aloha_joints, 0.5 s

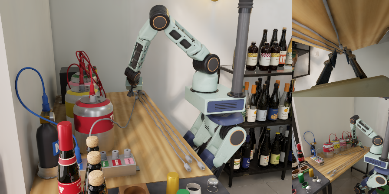R joints -16 46 -39 124 -54 30 -38, 340 -327 60, -21 -74 -63, 96 -27 0, 31. Torso joints 324. Base. Camera 671 1325 551, -22 -93 -29, -97 23 0
[-0.276, 0.810, -0.677, 2.169, -0.937, 0.522, -0.660, 0.22, 0.324, 0.000, 0.000, 0.000]

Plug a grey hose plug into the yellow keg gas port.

[-0.272, 0.837, -0.686, 2.165, -0.953, 0.492, -0.637, 0.22, 0.324, 0.000, 0.000, 0.000]
